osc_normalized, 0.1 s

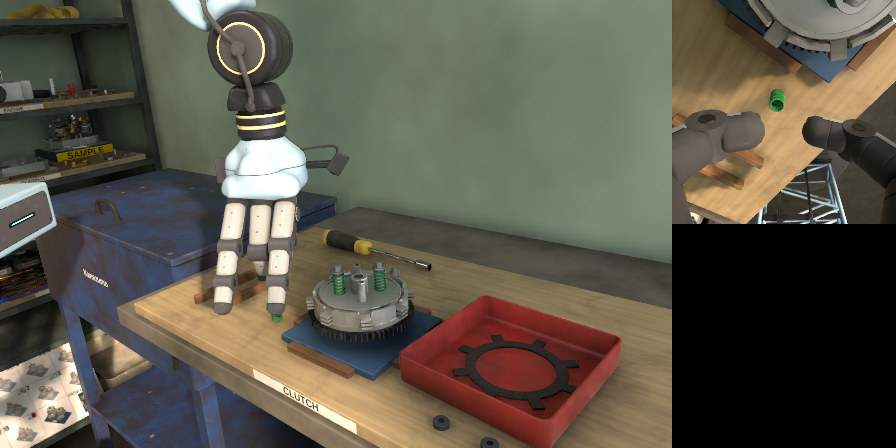R 593 35 100, 0 0 -100, -10 -100 0, 25, tips 0 -26 158, 30 124 157, 0 23 161, -30 125 157. Camera 723 -590 371, -7 94 -32, 100 5 -7

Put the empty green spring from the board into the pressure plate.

[-0.023, 0.012, -0.041, 0.000, -0.002, -0.211, 0.66, 0.000, 0.000, 0.000, 0.000, 0.000, 0.000, 0.000, 0.000, 0.000, 0.000, 0.000, 0.000]
